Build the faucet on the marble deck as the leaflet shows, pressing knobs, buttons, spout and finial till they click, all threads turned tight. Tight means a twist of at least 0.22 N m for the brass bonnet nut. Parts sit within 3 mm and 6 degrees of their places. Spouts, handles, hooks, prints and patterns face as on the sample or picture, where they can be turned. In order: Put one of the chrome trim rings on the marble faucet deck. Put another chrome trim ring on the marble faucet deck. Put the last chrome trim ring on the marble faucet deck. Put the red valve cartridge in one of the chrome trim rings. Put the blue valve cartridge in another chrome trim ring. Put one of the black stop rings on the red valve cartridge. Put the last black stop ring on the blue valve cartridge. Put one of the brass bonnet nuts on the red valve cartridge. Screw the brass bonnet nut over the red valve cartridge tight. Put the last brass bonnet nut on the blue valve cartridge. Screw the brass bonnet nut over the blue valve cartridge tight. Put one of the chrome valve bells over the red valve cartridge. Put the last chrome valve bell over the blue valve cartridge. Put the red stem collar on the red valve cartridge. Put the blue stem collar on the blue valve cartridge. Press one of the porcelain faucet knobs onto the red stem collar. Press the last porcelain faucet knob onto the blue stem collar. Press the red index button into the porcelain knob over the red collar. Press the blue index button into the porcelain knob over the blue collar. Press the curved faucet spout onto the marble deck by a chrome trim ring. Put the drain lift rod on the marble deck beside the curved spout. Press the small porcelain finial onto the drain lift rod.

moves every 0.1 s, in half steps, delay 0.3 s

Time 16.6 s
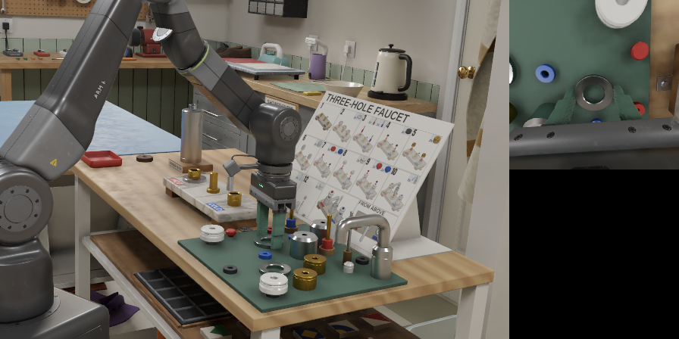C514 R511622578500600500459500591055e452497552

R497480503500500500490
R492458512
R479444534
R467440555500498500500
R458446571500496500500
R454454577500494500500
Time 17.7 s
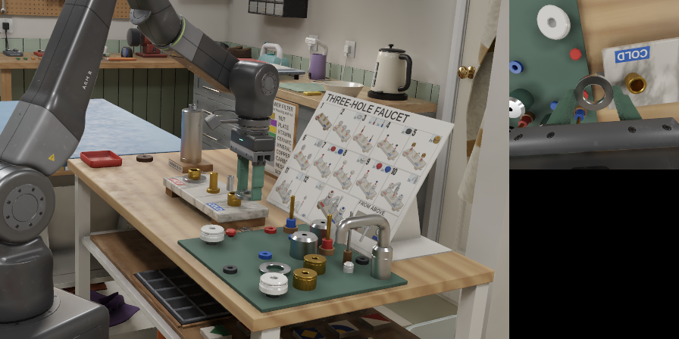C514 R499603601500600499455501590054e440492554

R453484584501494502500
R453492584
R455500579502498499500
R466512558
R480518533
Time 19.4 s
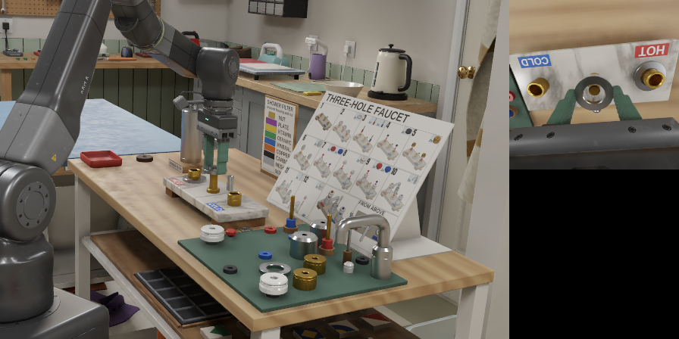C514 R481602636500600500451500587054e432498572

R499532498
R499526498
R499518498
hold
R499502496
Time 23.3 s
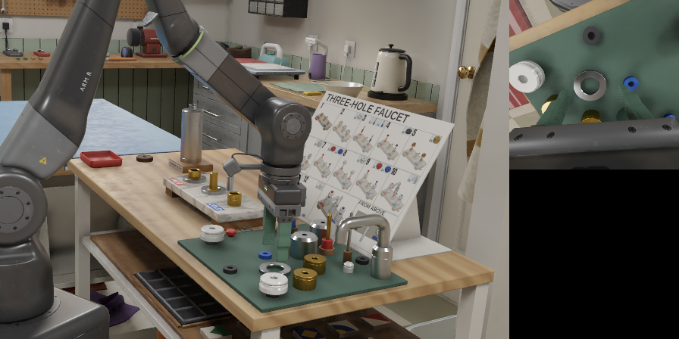C514 R513615544500600500474500597073e449490534

hold
hold
R496498501
hold
hold
R498498501
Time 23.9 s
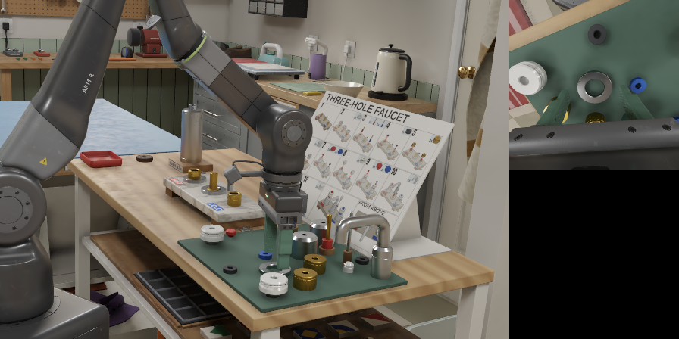C514 R514616543500600499474501597073e451490534

hold
R498502501
R498512501
R497520499
R499522498
R500520500
R498512501
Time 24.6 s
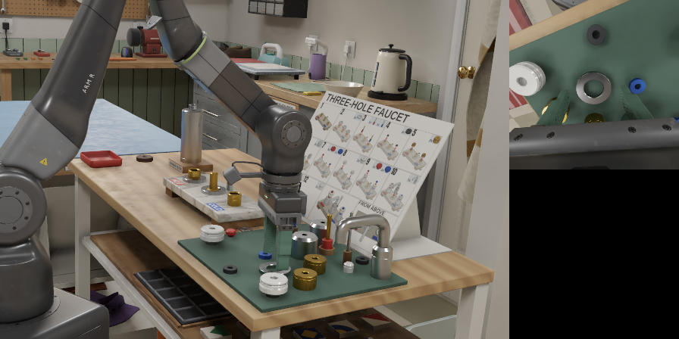C514 R514617543500600499474501597073e451491535

hold
hold
R498498501502500499460
R498498501502500499460
R497498499500500500460
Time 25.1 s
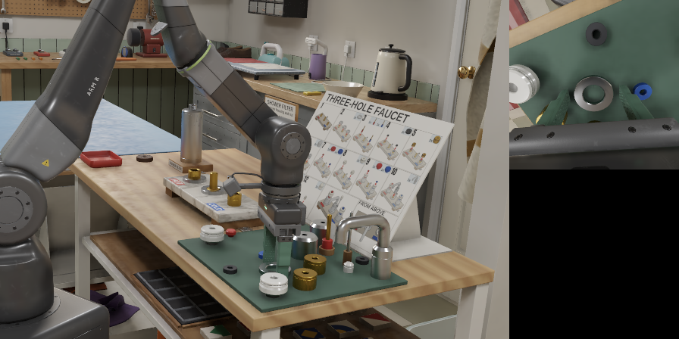C514 R514622543500600499474501597073e454492536

hold
R498498501500500500460
R498498501500500500490
R498496501500500500490
R495480508500500500490
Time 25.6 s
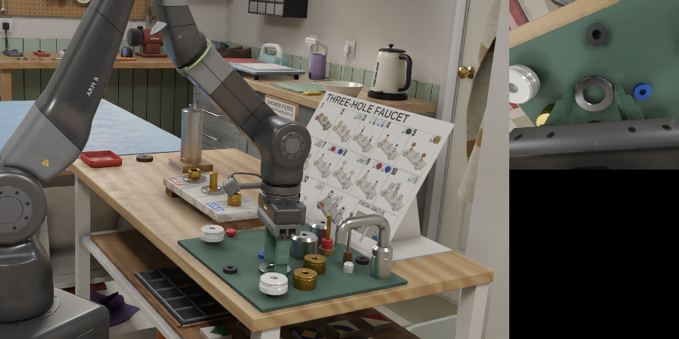C514 R514622543500600500474500597056e454492536

R491462522
R483452551500496500500
R474454578500492500500
R469460593500490500500
R468466597500488500500
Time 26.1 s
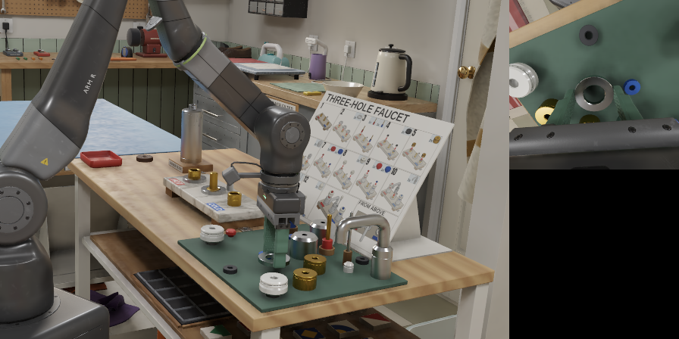C514 R513616547500600500474500597056e451491536

R469470599502486499500
R469474599502486499500
R469478599500486500500
R469480599501486502500
R467482600503486501500
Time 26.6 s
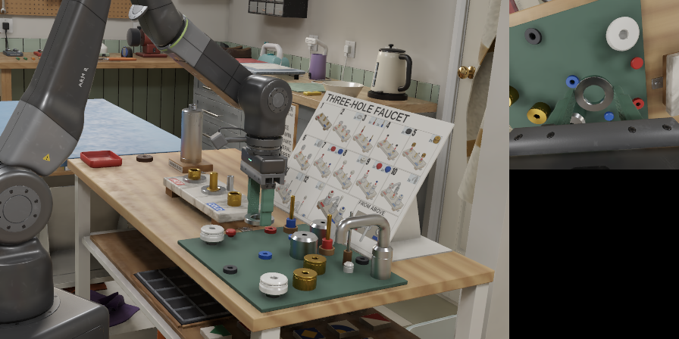C514 R505607573500600500464501593056e441488543

R467486600502488499500
R468496597500490500500
R471502592500494500500
R477512569
R486518542
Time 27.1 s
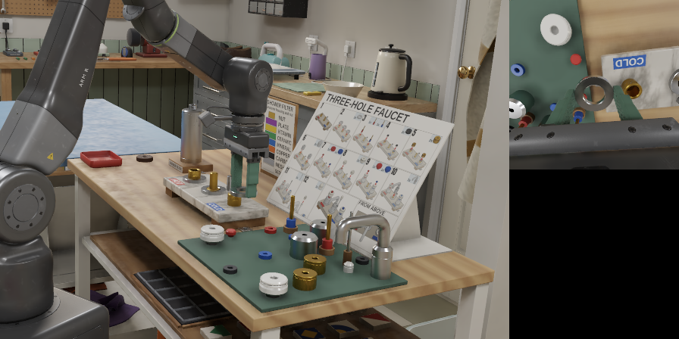C514 R497602600500600499452501588056e437490553

R494514517
hold
hold
hold
R499498498
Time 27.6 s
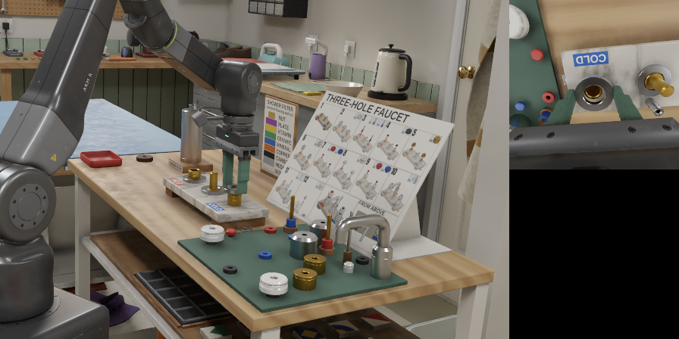C514 R493606614500600499451501587056e437495562

hold
R499498498
R501498497
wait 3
R497502497
R497506497
R499512498
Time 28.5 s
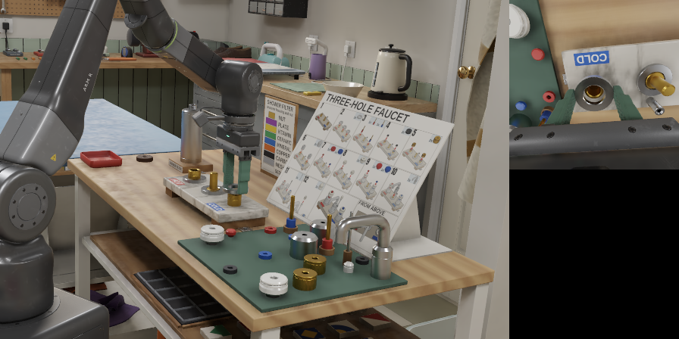C514 R493606614500600499451501587056e437494562

R499520498
R499524498
R497524499
R497522499
R499518498
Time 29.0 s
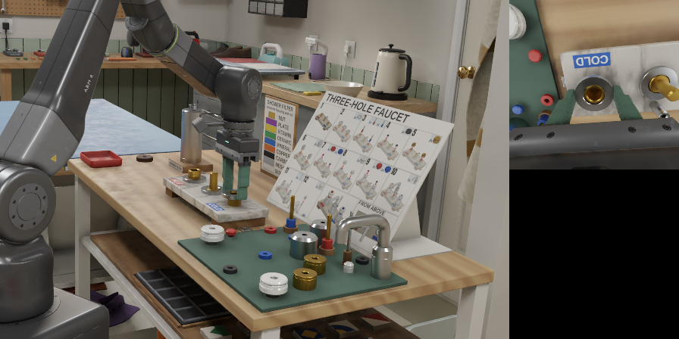C514 R493609614500600499451501587056e438495563

R499508498
hold
hold
R499502498500498500514
hold
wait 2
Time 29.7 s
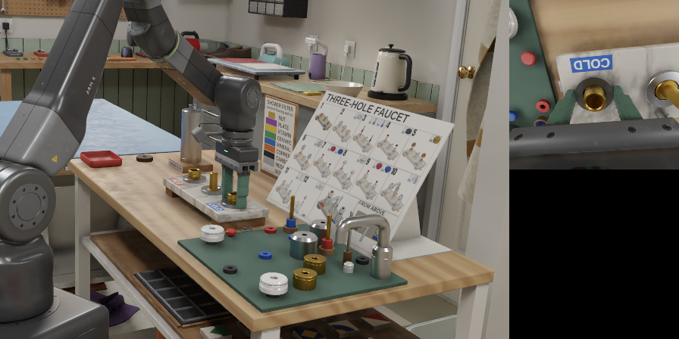C514 R493614614500600499451501587056e439497565

R499488498
R501468497
R514448486
R533436468
R548438452500500500486
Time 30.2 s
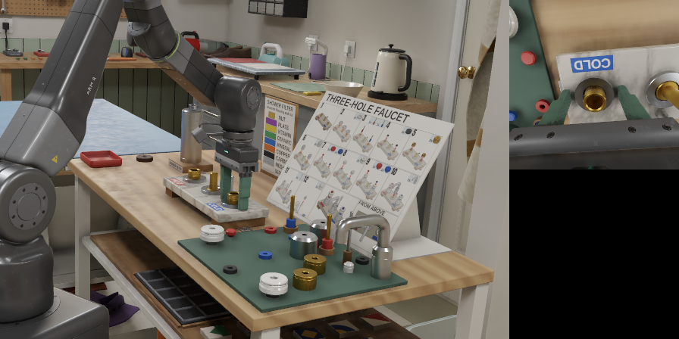C514 R493613614500600499450500587070e439497565

R559450441
R566462437500500500467
R569472433
R571480433500502500489
R570484431
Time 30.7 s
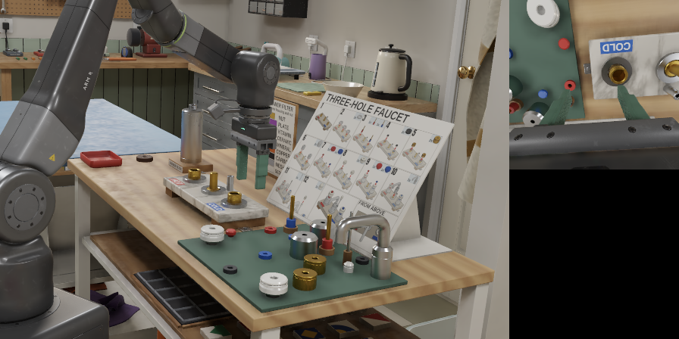C514 R503599604500600500450500587057e440493556

R570490431
R570496431
R571504433
R567510434
R554518445
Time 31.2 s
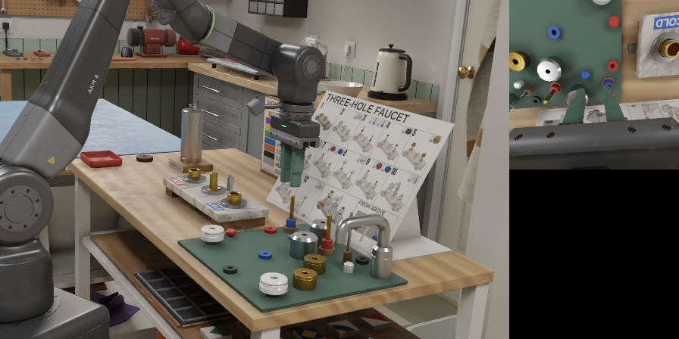C514 R522593586500600500451500587026e448493549

R534524466
R515520484
R502508495
hold
R497498499
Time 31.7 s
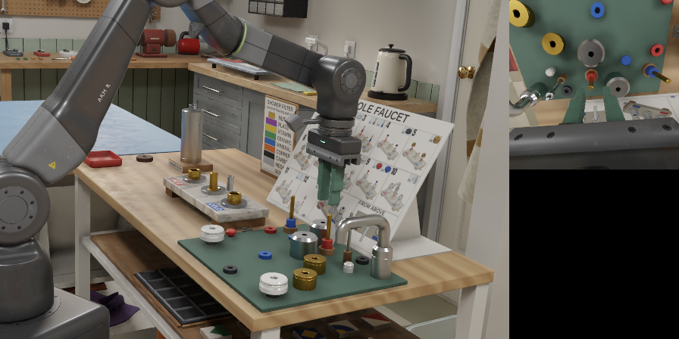C514 R539598571499600500451500587026e459498545

hold
R497510499
R496530501
R496542501
R497544499
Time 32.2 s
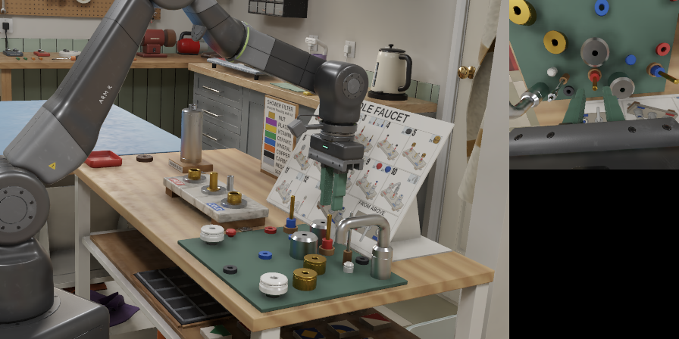C514 R539599570500600500451500587026e460499545

R497538499
R497530499
R497518499
R497508499
hold
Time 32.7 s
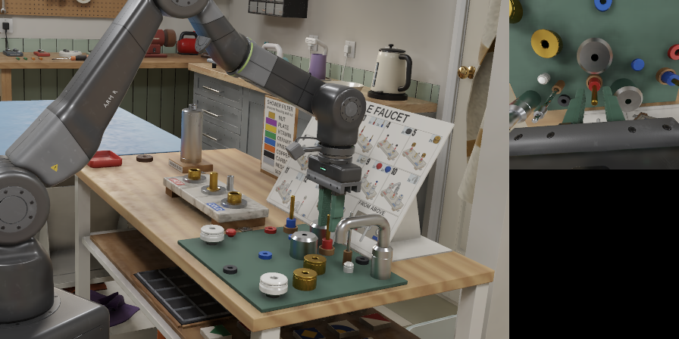C514 R539610570500600500451500587026e464502548

hold
R498498501500500500474
hold
hold
hold
hold
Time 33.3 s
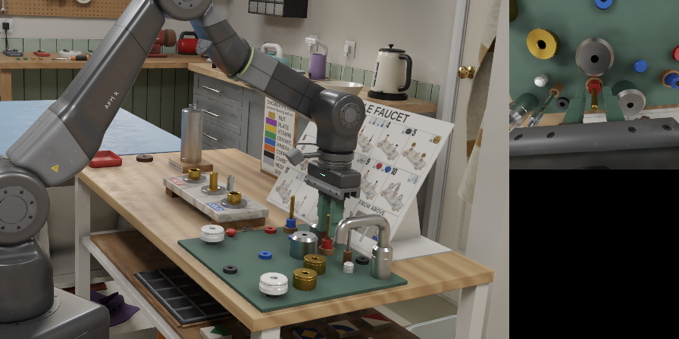C514 R539612570500600500451500587026e465503548

hold
hold
hold
R497486499
R497464499
R491442505
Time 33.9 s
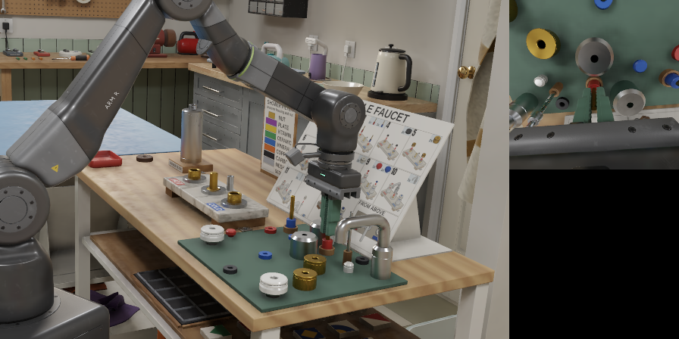C514 R539612570500600500451500587007e465503548

R483428517
R468426535
R451436557
R438450573
R432464579
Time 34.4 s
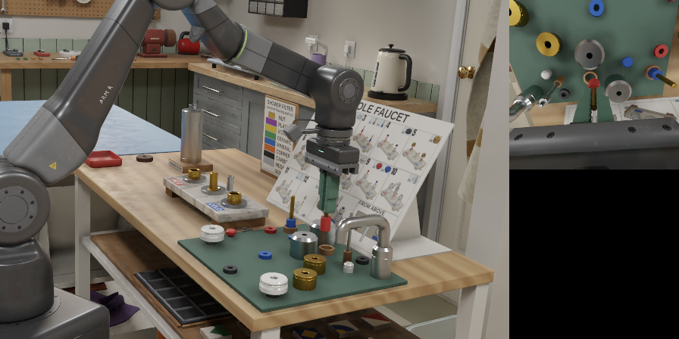C514 R537599573500600500451500587007e460499547

R430474582
R430480582
R429484583
R429488583
R429492584
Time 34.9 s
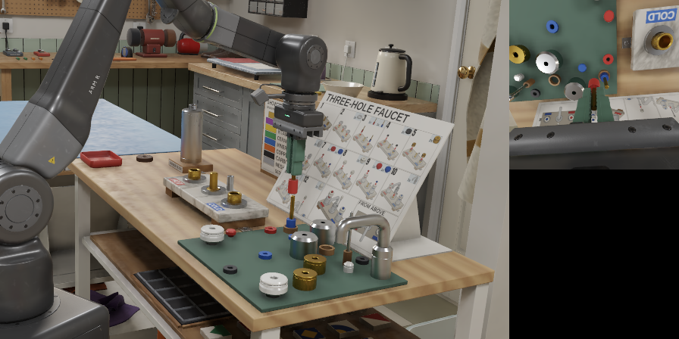C514 R520589594500600499451501587007e448494551

R429494584
R429498583
R429500583
R429502583
R429504584
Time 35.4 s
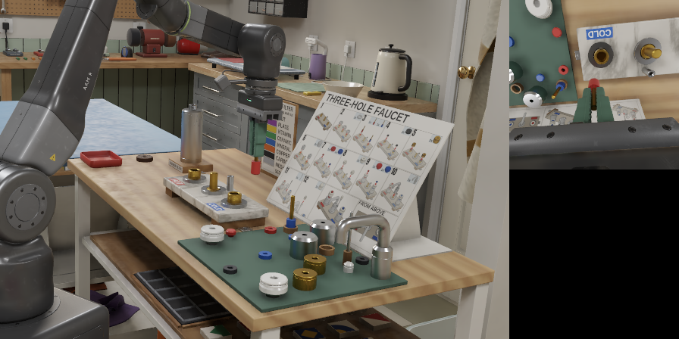C514 R501586617500600499451501587007e438493558

R430508582
R430510582
R430514582
R432520579
R444524566
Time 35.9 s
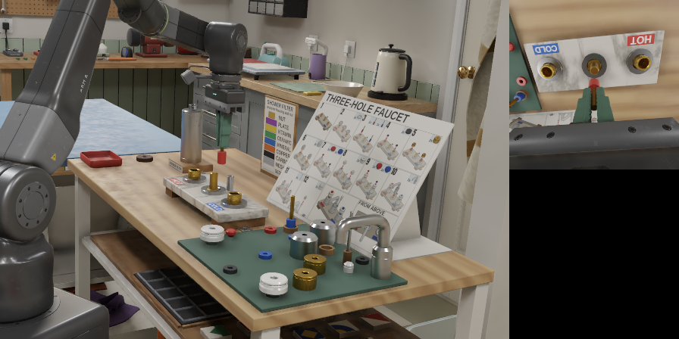C514 R482588640500600499451501587007e432497569

R461526545
R481520522
R492510507
hold
hold
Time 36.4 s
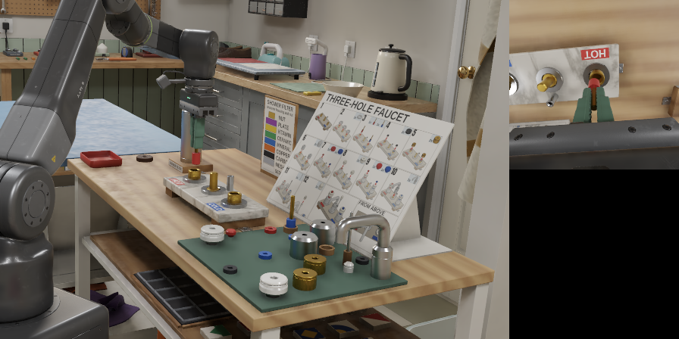C514 R468595658500600499451501587007e426503581

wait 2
R503502497
R503506497
R501514497
R501520497
R501524497
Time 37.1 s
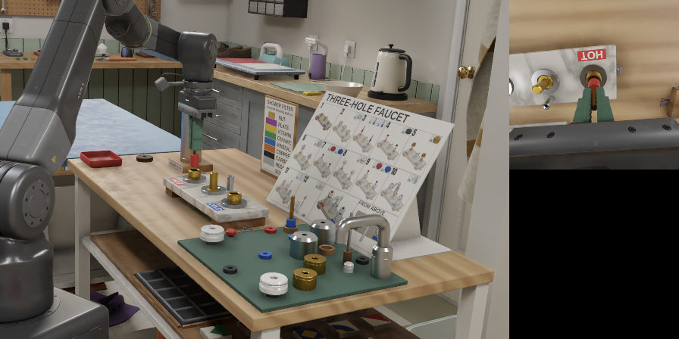C514 R468595658500600500451500587007e426504582

R499524498
R499528498
R501528497
R501528497
R501528497
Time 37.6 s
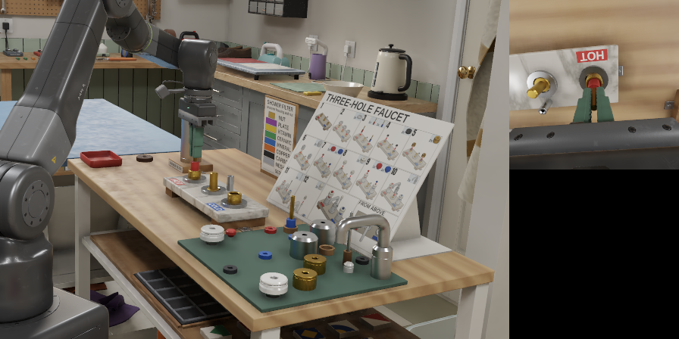C514 R468600658500600500451500587007e427505583

R501528497
R501526497
R501528497
R501526497
R501514497
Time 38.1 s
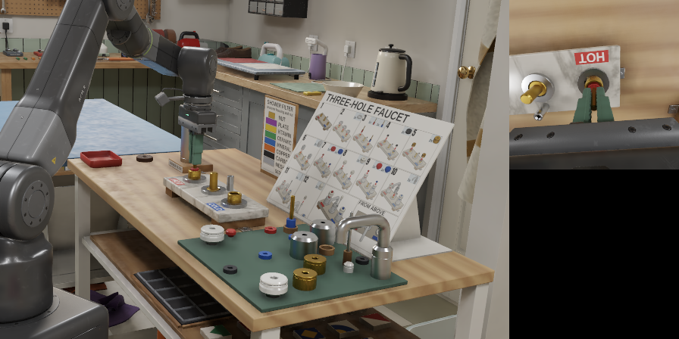C514 R468604658500600500451500587007e427507585

R501502497
R501500497
hold
hold
R500496496
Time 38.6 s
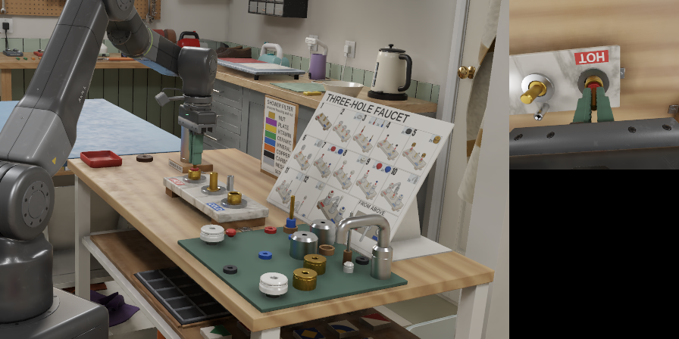C514 R468604658500600500451500587007e427507585

hold
R500494496
hold
hold
R501494497500500500514
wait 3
R499486498
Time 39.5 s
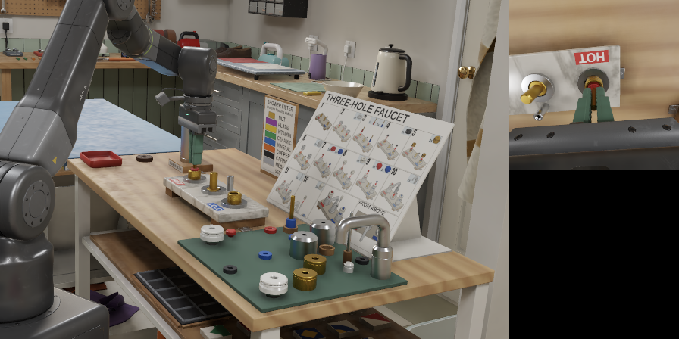C514 R468604658500600500451500587007e427506584

R499464498
R502436495
R508410488
R522406473
R541416455
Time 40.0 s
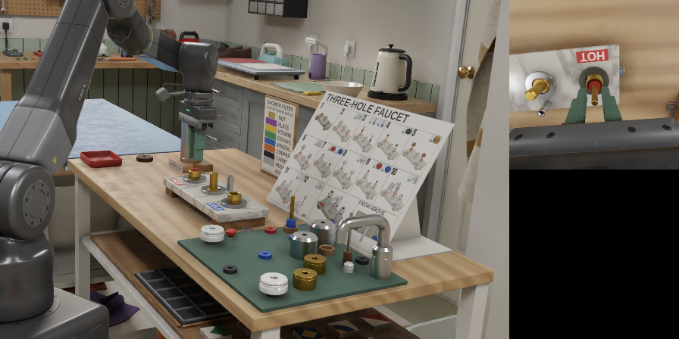C514 R468600658500600500451500587021e427505583

R556438438
R567460428
R573482421499500498503
R574498419
R572510419500500500504
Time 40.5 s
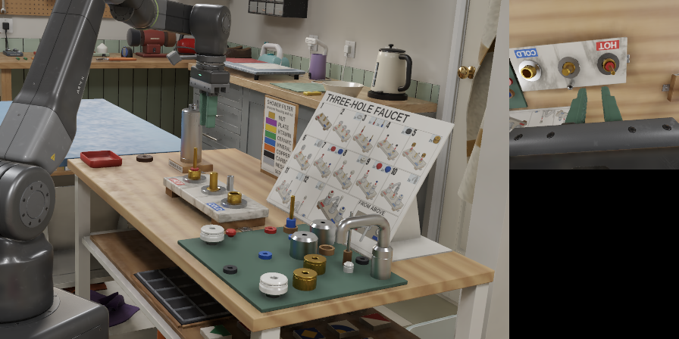C514 R476578649500600500451500587021e428498573

R573518421
R571526422
R569530423
R569536423
R568542425
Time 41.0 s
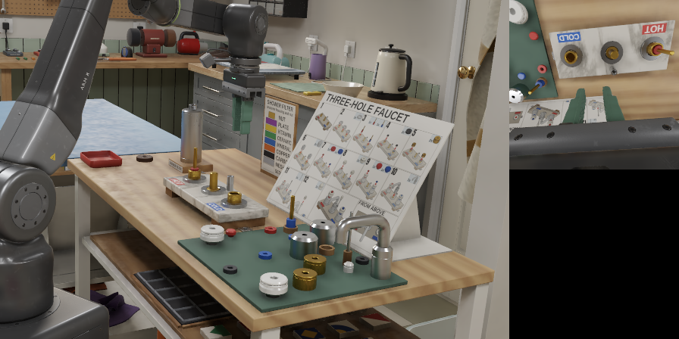C514 R496578628500600500451500587025e435494563

R565546429
R560552432
R549550443
R531544463
R514530482
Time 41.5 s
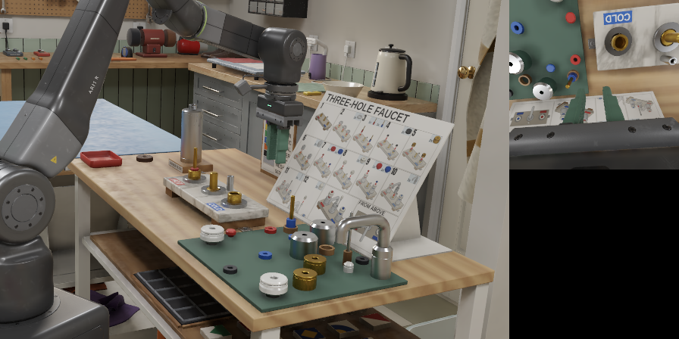C514 R515589607500600500451499587025e445496557

R503512492
hold
hold
hold
hold
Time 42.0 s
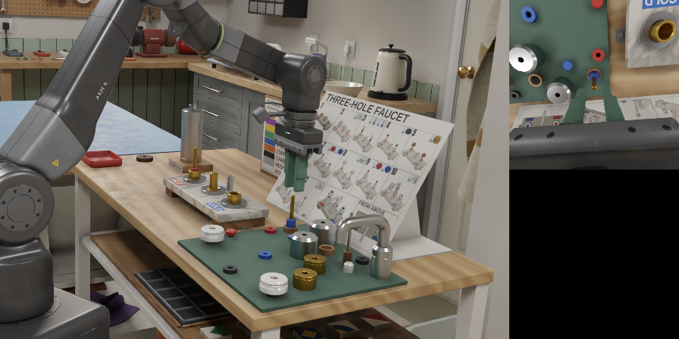C514 R523599598500600500451500587025e452498557

hold
R496498501
hold
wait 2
R497520499
R497540499
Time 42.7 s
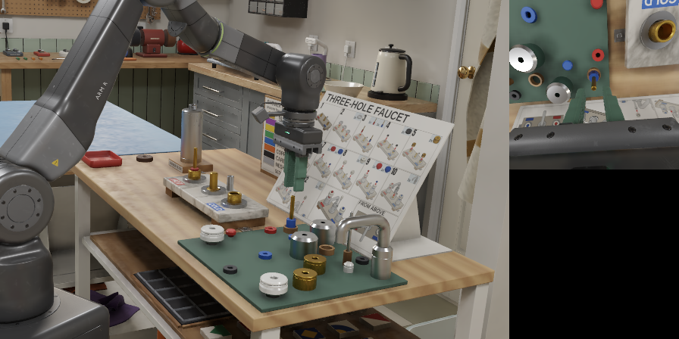C514 R523599599500600500451500587025e452498557

R497546499
R497542499
R497536499
R498526501
R500512500
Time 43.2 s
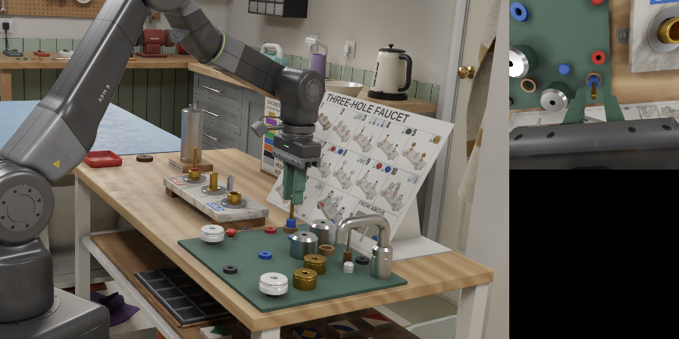C514 R523607599500600500451500587025e454500559

hold
R497498499
R497498499500500500475
R497498499
hold
hold
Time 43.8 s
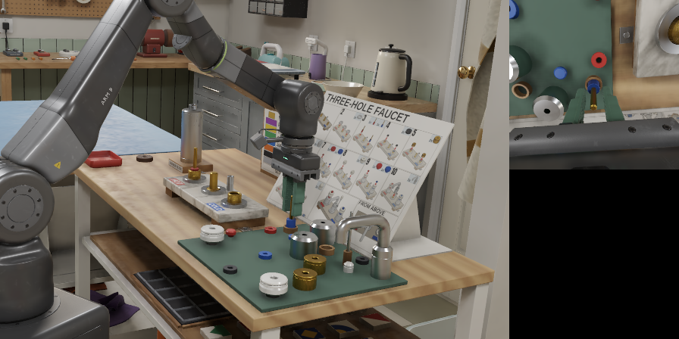C514 R523612599500600500451500587025e456502560

hold
hold
R497494499
R497476499
R496456501
R476442511
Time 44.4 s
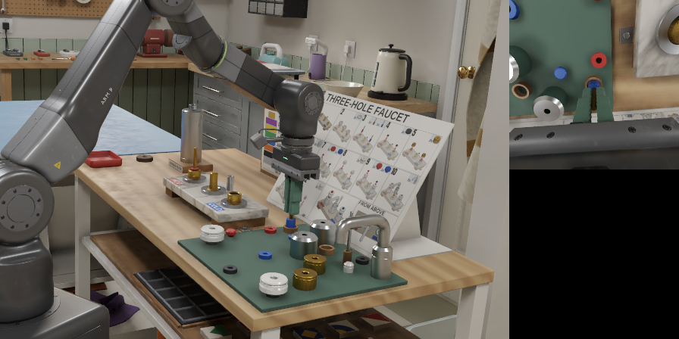C514 R523612599500600500451500587007e456502560

R453438522
R429444533
R413456541
R406468546
R407478543
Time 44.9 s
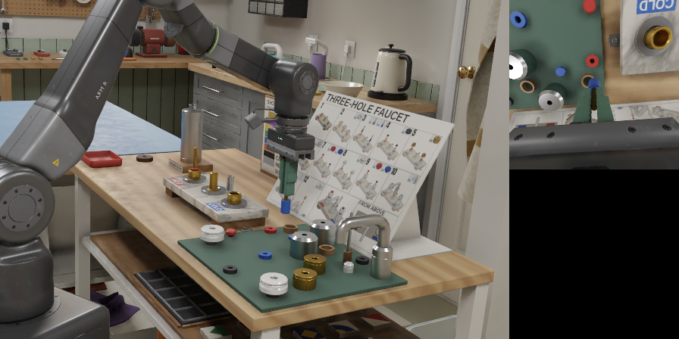C514 R518601601500600500451500587007e449498558

R429494533
R454508520
R478510510
hold
hold
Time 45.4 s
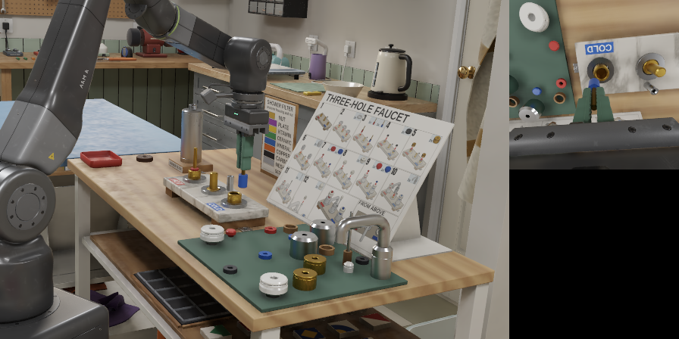C514 R496594612500600500451500587007e435492557

hold
hold
hold
hold
hold
R499502496
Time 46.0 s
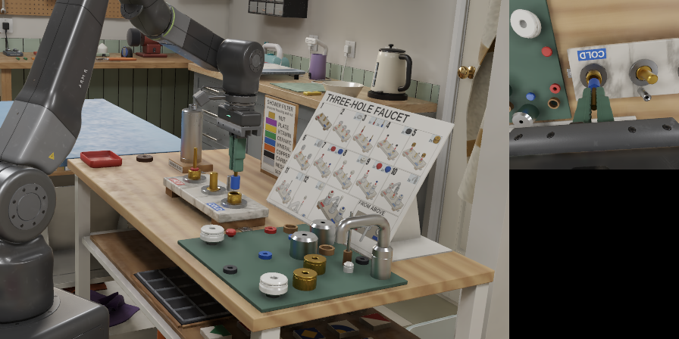C514 R493595614500600500451500587007e434492558

R499508496
R499514498
R499520498
R499524498
R499526498
R499528498
R499528498
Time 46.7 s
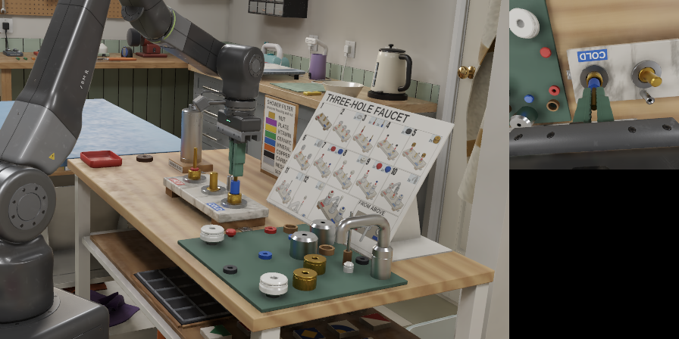C514 R493598614500600500451500587007e435492559

R499528496
R499528496
R499526498
R499528498
R499530498
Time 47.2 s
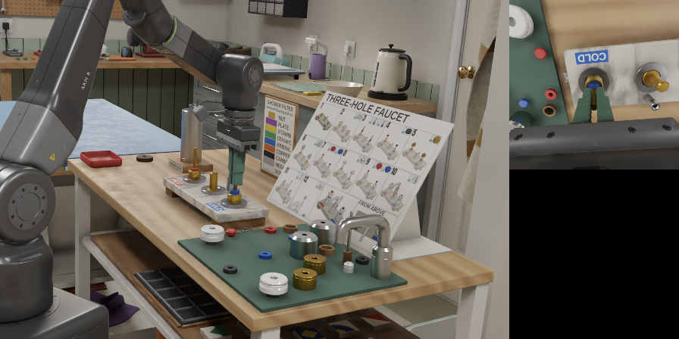C514 R493603614500600500451500587007e437494561

R499528496
R499516496
R499504496
R499502496
hold
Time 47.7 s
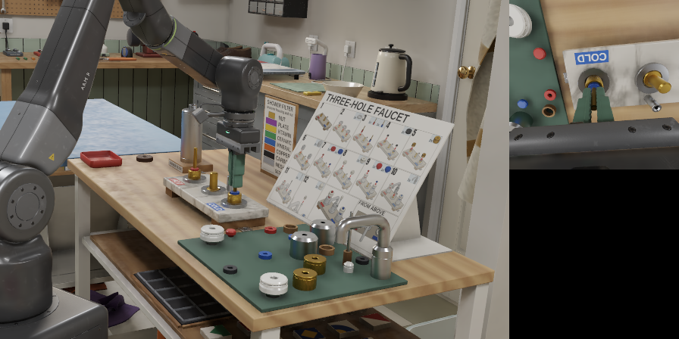C514 R493604614500600501451500587007e437494561

hold
R499498496
R499496496
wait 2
R499496496498500501514
hold
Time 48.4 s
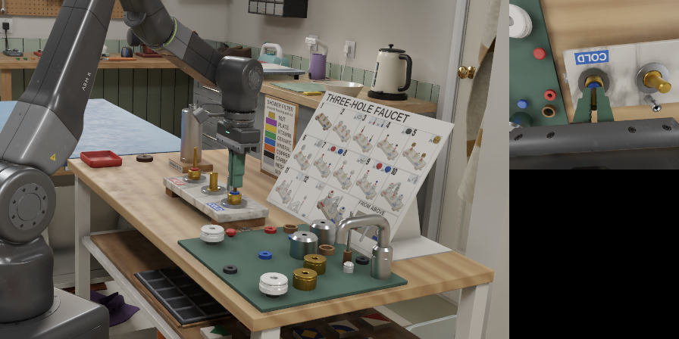C514 R493604614500600500451500587007e437494561

hold
hold
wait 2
R500486500
R500464500
R498438494
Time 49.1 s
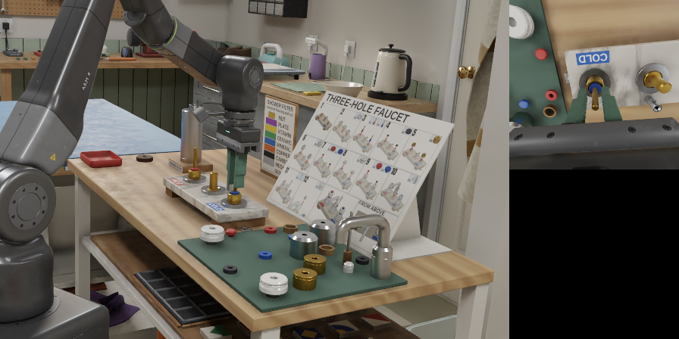C514 R493603613500600500451500587021e437494561

R497416486
R500412466
R500426438
R502454414500500500509
R501486399
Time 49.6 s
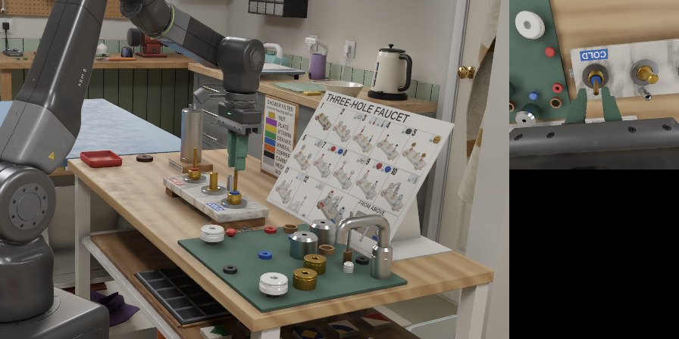C514 R493591612500600500451500587021e433490556

R502512397500500500516
R500526397
R501536401499500498505
R500544404
R501550406
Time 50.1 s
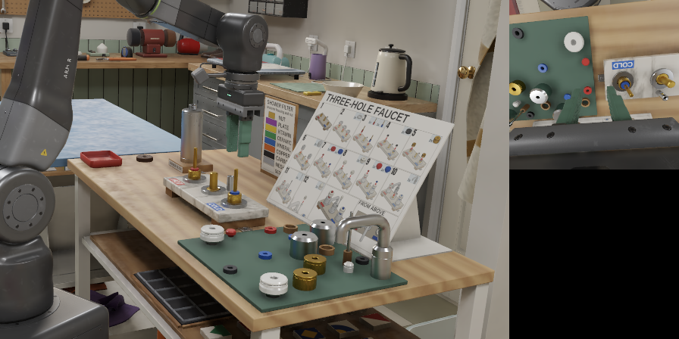C514 R493582590500600500451500587037e427483540

R500554408
R501558412
R500560415
R499564419498500501500
R501568423
